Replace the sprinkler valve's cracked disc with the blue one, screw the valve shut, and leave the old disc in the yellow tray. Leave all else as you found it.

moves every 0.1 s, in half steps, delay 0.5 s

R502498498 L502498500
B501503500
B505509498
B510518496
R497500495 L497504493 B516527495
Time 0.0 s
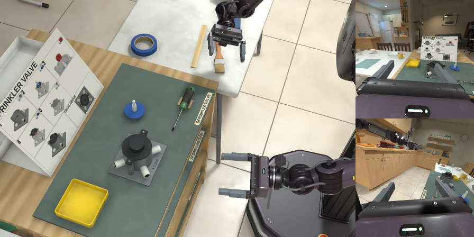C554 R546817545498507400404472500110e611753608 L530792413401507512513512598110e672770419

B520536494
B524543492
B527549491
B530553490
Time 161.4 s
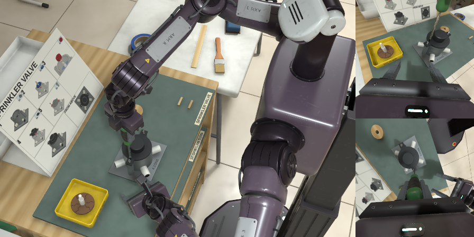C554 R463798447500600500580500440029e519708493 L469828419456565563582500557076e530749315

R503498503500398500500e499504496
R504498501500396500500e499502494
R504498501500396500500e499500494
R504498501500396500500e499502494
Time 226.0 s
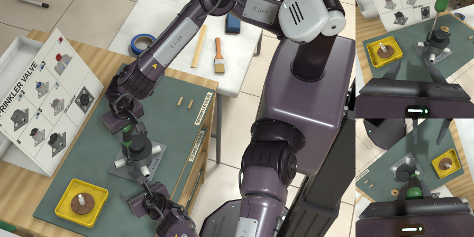C554 R462798448498600502424500435029e523698487 L469828419456565563582500557076e530749315

R505514503500506502500
R505510503500544502500
R505504503498582500500e483538511
R505504503498600500500
R505504503498604500500
R505504503498604500500
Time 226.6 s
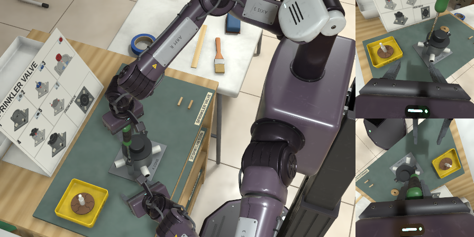C554 R462798448498600502424500435029e523698487 L469828419456565563582500557076e530749315

R506504499500604500500
R506504499500604500500
R505504503498606500500e494516499
R503504503498606500500e498506498
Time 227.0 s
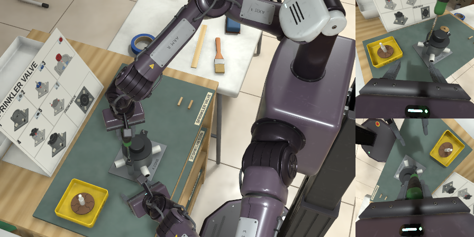C554 R462799448499600503404500470029e520703490 L469828419456565563582500557076e530749315

R504504499500604500500e498508498
R505504497502604500500e499506496
R504504501500604500500e498504500
R504504501500604500500e497510503
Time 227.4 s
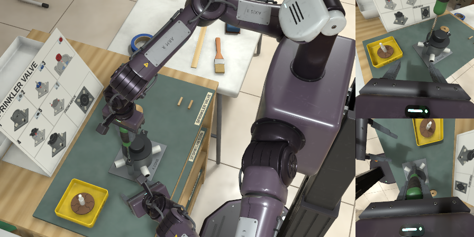C554 R463799448501600503411500546029e518710491 L469828419456565563582500557076e530749315

R504504501500606500500e497508503
R504504501500606500500e498504500
R504504501500604500500e498508502
R504504499502604500500e498508500
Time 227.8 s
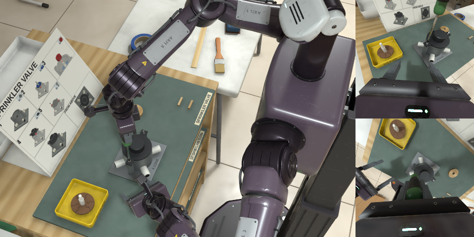C554 R463799448503600501470500596029e518710491 L469828419456565563582500557076e530749315

R502504502500604498500e497508497
R502504502500604498500e498508500
R503504503500606500500e498506502
R504504501502606500500e498506498
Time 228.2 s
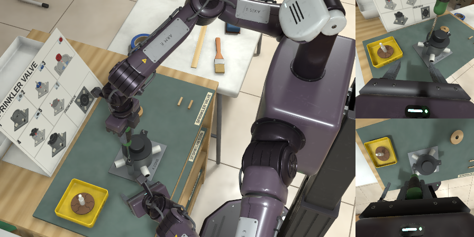C554 R463799447503600498555500583029e518710494 L469828419456565563582500557076e530749315

R502504502500604498500e497506493
R502504502500604498500e497508493
R502504502500598498500e497510493
R503504503500560498500
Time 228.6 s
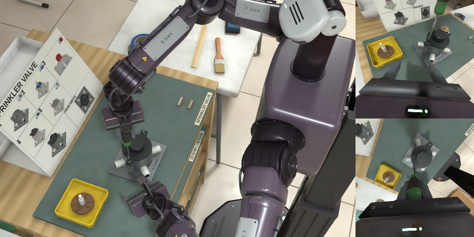C554 R462799447501600496598500520029e518711496 L469828419456565563582500557076e530749315

R506504501500522500500
R508504502
hold
R506502501
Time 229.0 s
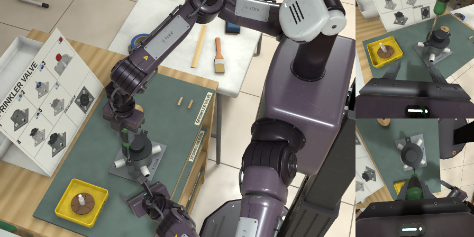C554 R462799447498600497583500445029e518711496 L469828419456565563582500557076e530749315

R506494501e501492488
R504488501500492498500e503484486
R504486501500456498500e505480485
R506492499500418500500e505478485
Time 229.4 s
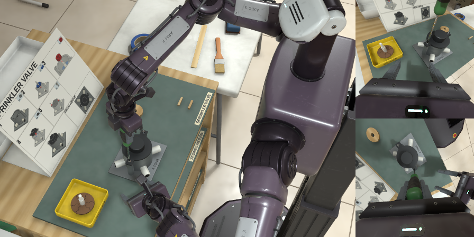C554 R462799447497600498565500424029e518712497 L469828419456565563582500557076e530749315

R506496501500400500500e507476485
R504498501500398500500
R504500501500398500500
R505498505498398502500
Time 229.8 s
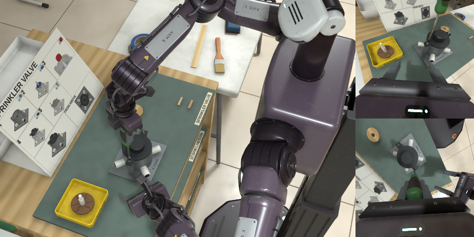C554 R462798447498600498567500426029e519710496 L468828419456565563582500557076e530749315

R507496506498398502500
R505498503500396500500e504494482
R503498503500396500500e497508483
R505498503500398502500e496508489
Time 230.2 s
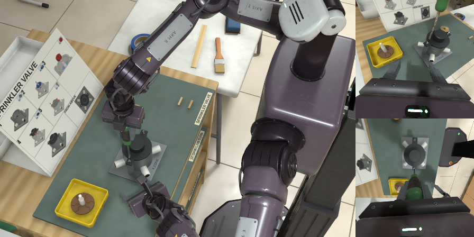C554 R462798447501600497599499486029e520705493 L469828419456565563582500557076e530749315

R505498503500398502500e498504489
R503498505500396500500e499506487
R503498505500396500500e497506485
R503500503500402500500e498506489
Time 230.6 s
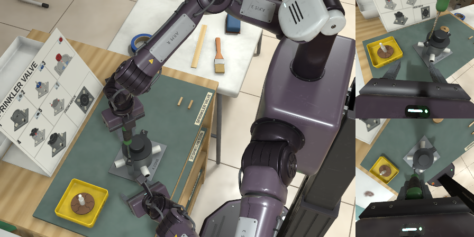C554 R463798447502600497580500560029e521701490 L469828419456565563582500557076e530749315

R502498502500426500500
R502498500500452500500e499506494
R504498501500464502500
R503498503500466500500e498506498
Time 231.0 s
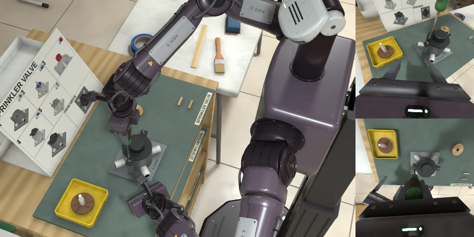C554 R463798448503600500514500599029e521701489 L469828419456565563582500557076e530749315

R503498505500466500500
R504498501500460500500e497510497
R504498501500436500500e497510497
R501498504498416500500
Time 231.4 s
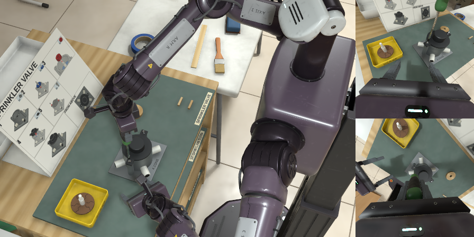C554 R463798448503600502459500591029e521701488 L469828419456565563582500557076e530749315

R502498502500430500500e501500496
R502498500500452500500
R502498500500464500500e498508498
R502498500500466500500
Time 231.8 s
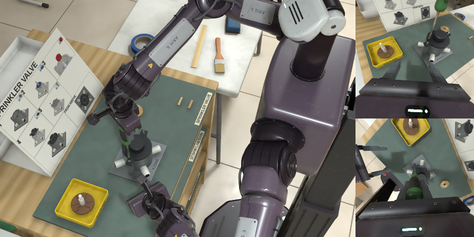C554 R463798448502600502435500576029e521702488 L469828419456565563582500557076e530749315

R503498503500466500500
R503498503500466500500e500500498
R502498502498466500500
R502498500500466500500e498510502
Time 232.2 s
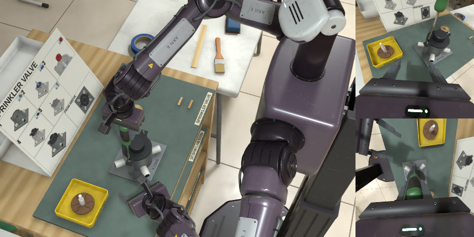C554 R462798448501600503406500535029e521702488 L469828419456565563582500557076e530749315

R505498503500466502500
R504498501500466500500
R502498502500466500500
R502498498500462500500e498506498
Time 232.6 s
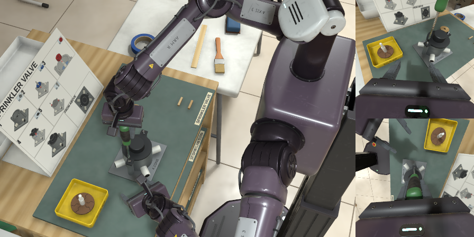C554 R462798448500600503400500509029e521701488 L469828419456565563582500557076e530749315

R502498500500438500500
R502500500500420500500
R504506501500444500500
R504512501500488500500
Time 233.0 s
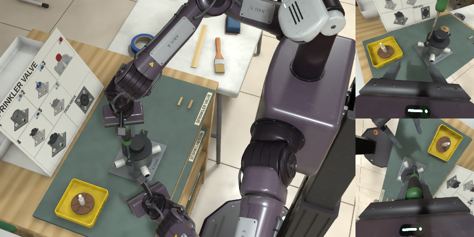C554 R462798448500600503401500483029e521701489 L468828419456565563582500557076e530749315

R504510501500542500500
R505504503498588500500
R505504503498608500500
R505504503498612500500
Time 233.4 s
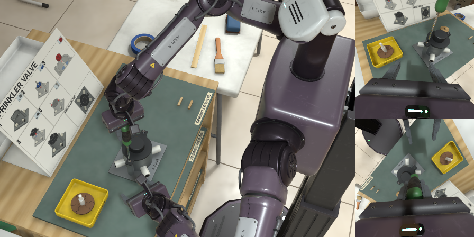C554 R462798448498600503419500442029e522700488 L468828419456565563582500557076e530749315

R506504501500612500500
R506504501500606500500
R508504500500580502500
R506504501500554502500
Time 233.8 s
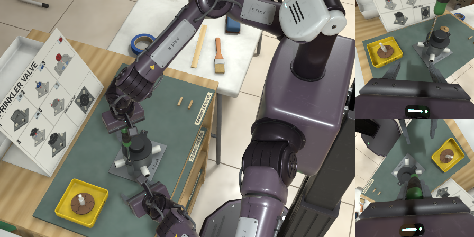C554 R462799448499600503407500463029e521702489 L469828419456565563582500557076e530749315

R503504503498542500500
R503504503498538500500e497506493
R504504501500538500500e502496492
R504504501500538500500
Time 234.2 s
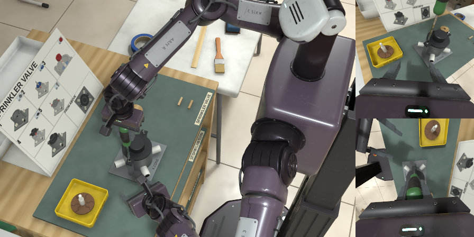C554 R462799448502600503410500543029e519709490 L469828419456565563582500557076e530749315

R504504501500538500500
R504504501500538500500e499504496
R504504501500538500500
R504504501500538500500
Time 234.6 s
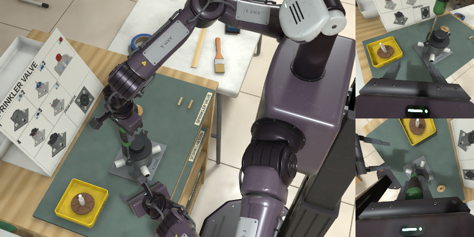C554 R463799448503600502429500571029e518710491 L469828419456565563582500557076e530749315

R504504501500538500500e498508498
R504504501500542500500e500502498
R504504501500568500500e500502500
R504504501500596500500e499504504
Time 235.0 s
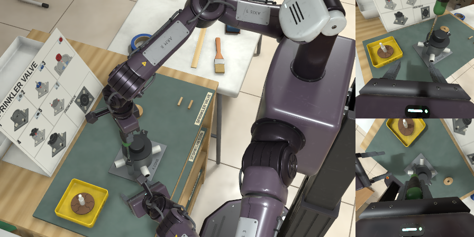C554 R463799448503600502452500588029e518710491 L469828419456565563582500557076e530749315

R504504501500610500500e499504504
R504504499502612500500e499506504
R504504499502612500500e497510503
R504504501500610500500e497508503
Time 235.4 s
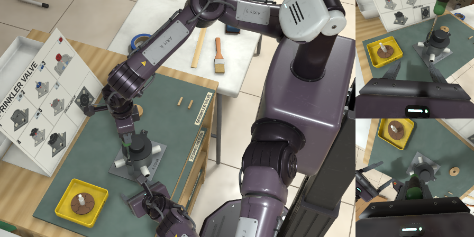C554 R463799448504600501475500597029e518710491 L469828419456565563582500557076e530749315

R504504501500596500500
R502504502500582498500e500502498
R502504502500576498500
R502504502500574498500e500508502
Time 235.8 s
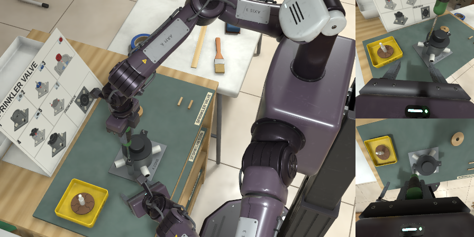C554 R463799447503600498553500585029e518710493 L469828419456565563582500557076e530749315

R505504503500574500500e498506500
R505504503500574500500e498502498
R502504502500574498500
R502504502500574498500e497510493
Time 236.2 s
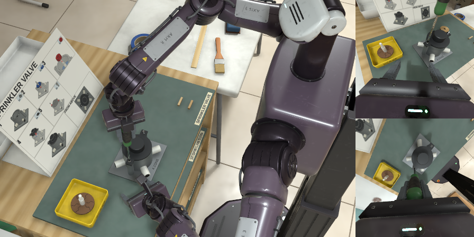C554 R462799447501600497596500529029e518711495 L469828419456565563582500557076e530749315

R503504503500574498500e499502494
R505504503500568500500
R506504501500544500500
hold
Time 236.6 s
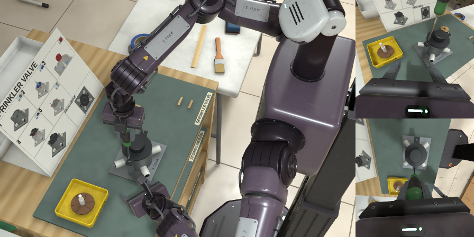C554 R462799447499600497597500475029e518711497 L469828419456565563582500557076e530749315

R503504503498504498500
hold
hold
R506494501e502488490
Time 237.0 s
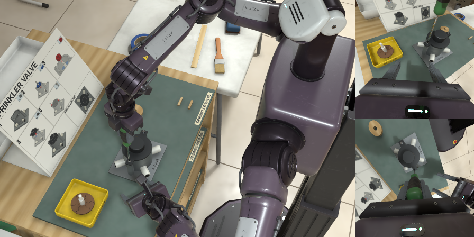C554 R462799447498600497575500433029e518712497 L469828419456565563582500557076e530749315

R506486501500494500500e503482488
R506486501500456500500e503480484
R506494499500418500500e506478483
R506498501500402500500
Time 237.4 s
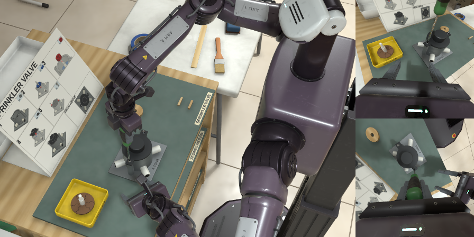C554 R462799447498600497565499424029e518713497 L469828419456565563582500557076e530749315

R505498503500398502500
R506498501500396502500
R504498501500396500500
R503498503500398500500
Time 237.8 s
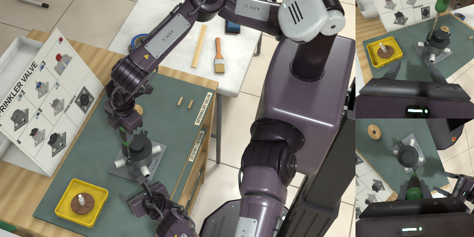C554 R462798447498600497570499429029e519709496 L468828419456565563582500557076e530749315

R505496503500398502500e503490484
R507496504500398502500e500498490
R503498503500398500500e498506489
R503498505500396500500e497508487
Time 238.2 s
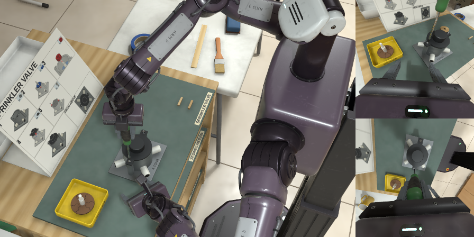C554 R462798447501600497600499505029e520704493 L469828419456565563582500557076e530749315

R503500503500396500500e498508489
R505500503500398502500e498506491
R501498504498396500500e497508493
R501496506498396500500e497508493
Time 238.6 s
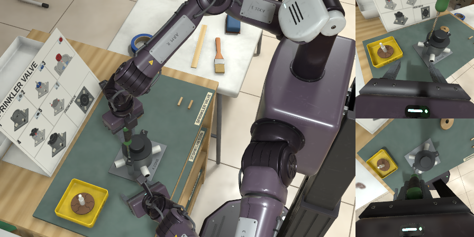C554 R463798447503600498574500567029e521701490 L469828419456565563582500557076e530749315

R503498503500398500500e497508493
R503498503500398502500e498504491
R503498503500396502500e499500494
R502498502500396500500e499502494
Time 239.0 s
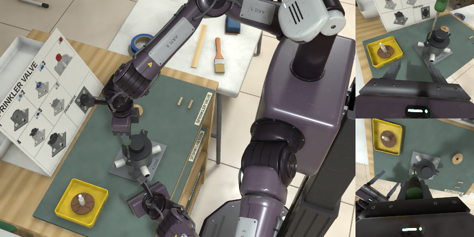C554 R463798448503600500495500600029e521701489 L468828419456565563582500557076e530749315

R500498502498396500500e499504496
R500500502498398500500e498504498
R502498500500398502500e498504500
R504498499500396502500
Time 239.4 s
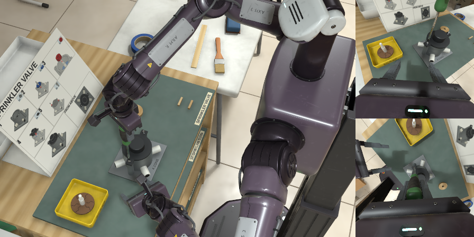C554 R462798448502600502426500567029e521702489 L468828419456565563582500557076e530749315

R504498499500404500500
R502496500500440500500
hold
hold
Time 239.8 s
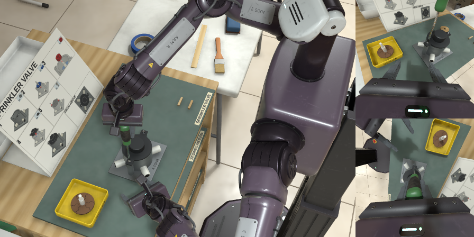C554 R462798449500600502400500495029e521702489 L469828419456565563582500557076e530749315

R502498502500500500500
hold
hold
R504506501
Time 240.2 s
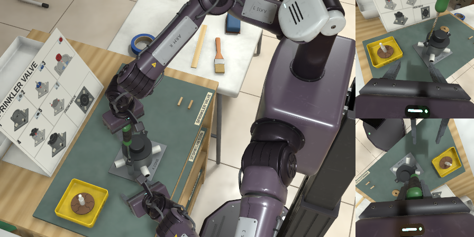C554 R462798448498600502424500436029e522699488 L469828419456565563582500557076e530749315

R504514501500506500500
R504512501500532500500
R506504501500562500500
R506504501500576500500
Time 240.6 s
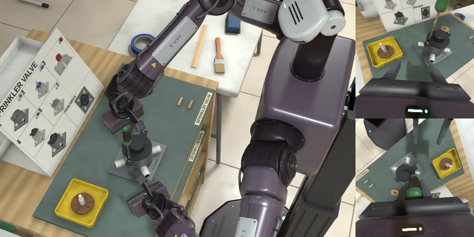C554 R462798448499600502424500434029e522699488 L468828419456565563582500557076e530749315

R505504503498578500500
R505504503498578500500
R505504503498578500500
R506504501500578500500
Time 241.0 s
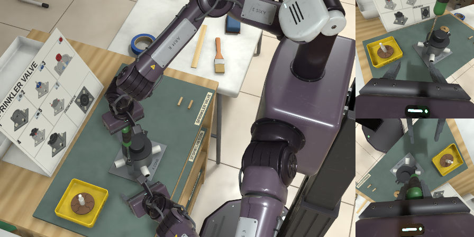C554 R462799448499600503414500448029e522700488 L469828419456565563582500557076e530749315

R506504501500578500500
R506504501500578500500
R504504501500578500500e496516499
R504504501500578500500
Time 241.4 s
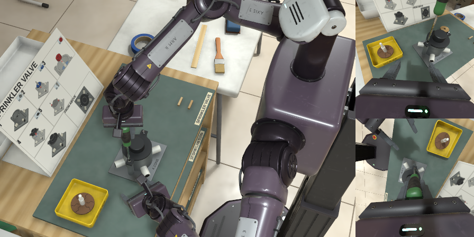C554 R462800448500600503400500497029e520705490 L469828419456565563582500557076e530749315

R504504501500578500500e498508498
R504504501500580500500
R504504501500578500500e498504498
R504504501500578500500e500496498
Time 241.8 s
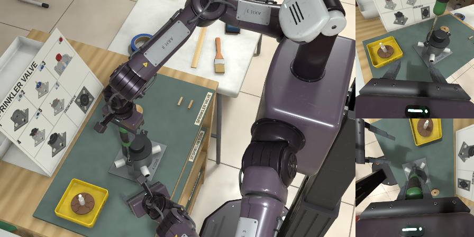C554 R462800448502600503415500553029e519709491 L469828419456565563582500557076e530749315

R504504499502578500500
R504504499502578500500e498508498
R504504501500578500500
R504504501500580500500e499504504
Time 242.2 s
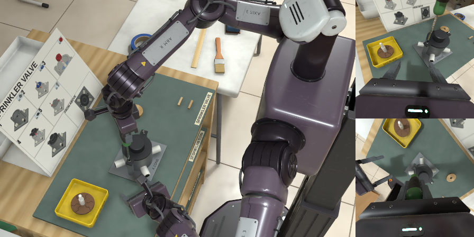C554 R463800448504600501466500594029e518711491 L469828419456565563582500557076e530749315

R503504503500580500500
R503504503500578500500e500502502
R504504499502578500500
R504504499502578500500e498504498
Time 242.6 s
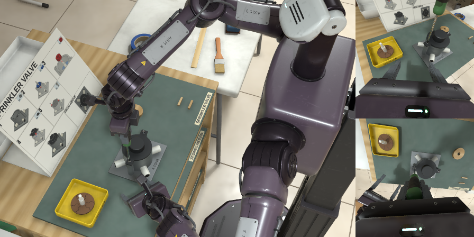C554 R463800448504600499523500597029e518711492 L469828419456565563582500557076e530749315

R503504503500574500500
R504504501500558500500
R502504502500538498500e499504494
R502504502500528498500e502496492
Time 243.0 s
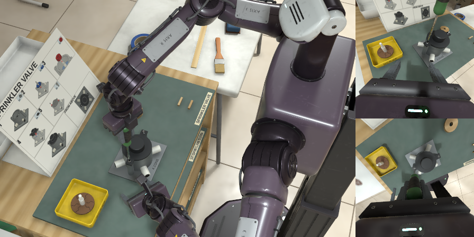C554 R462800447503600497573500568029e518711494 L469828419456565563582500557076e530749315

R505504503500528500500
R506504499502528500500e501500496
R505504503500528500500
R502504502500526498500
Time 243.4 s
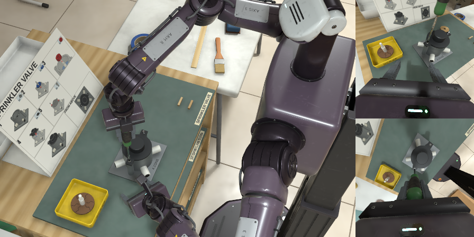C554 R462800447501600497595500530029e518712495 L469828419456565563582500557076e530749315

R503504503500528498500
R505504503500528500500
R505504503500528500500e500502500
R503504503500528498500
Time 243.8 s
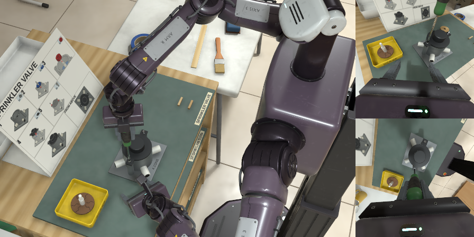C554 R462800447501600497600500510029e518711495 L469828419456565563582500557076e530749315

R503504503500528498500
R505504503500528500500e497506495
R505504503500530500500
R506504501500530500500
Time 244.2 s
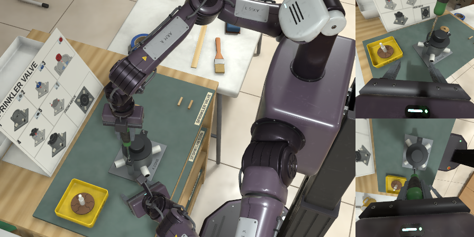C554 R462800447500600496599500488029e518712496 L469828419456565563582500557076e530749315

R504504501500528498500e500500490
R504504501500528498500
R504504501500534498500
R505504503500552500500e497506495
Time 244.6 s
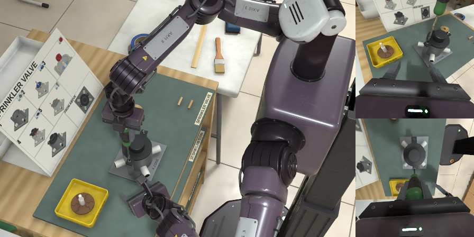C554 R462800447499600496595500470029e518712496 L469828419456565563582500557076e530749315

R505504503500566500500e499500496
R504498501500486500500e497508493
hold
hold
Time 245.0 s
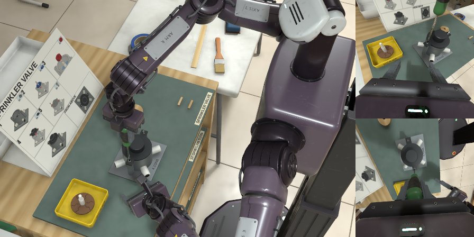C554 R462800447499600497587500451029e518711496 L469828419456565563582500557076e530749315

hold
hold
R503502503
R504504501500504500500
